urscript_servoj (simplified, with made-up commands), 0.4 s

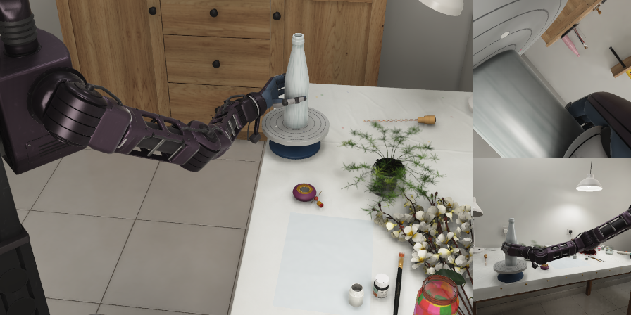R joints 52 2 -68 46 -63 -44 20, 721 -28 914, 80 -59 13, 59 80 -2, 51, tips 13 8 104, 18 71 105, 4 72 105, -10 74 102, -23 75 92. Torso joints 661. Camera -287 -1166 1809, 47 66 -59, 81 -59 -2
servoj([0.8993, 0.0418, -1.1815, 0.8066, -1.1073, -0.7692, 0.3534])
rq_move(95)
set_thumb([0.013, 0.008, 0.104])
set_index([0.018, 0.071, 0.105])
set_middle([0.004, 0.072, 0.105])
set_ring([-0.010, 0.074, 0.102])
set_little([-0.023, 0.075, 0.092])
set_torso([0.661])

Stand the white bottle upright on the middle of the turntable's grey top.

servoj([0.8980, 0.0431, -1.1811, 0.8066, -1.1037, -0.7671, 0.3506])
rq_move(81)
set_thumb([0.013, 0.005, 0.104])
set_index([0.018, 0.075, 0.105])
set_middle([0.004, 0.075, 0.105])
set_ring([-0.010, 0.078, 0.102])
set_little([-0.024, 0.079, 0.090])
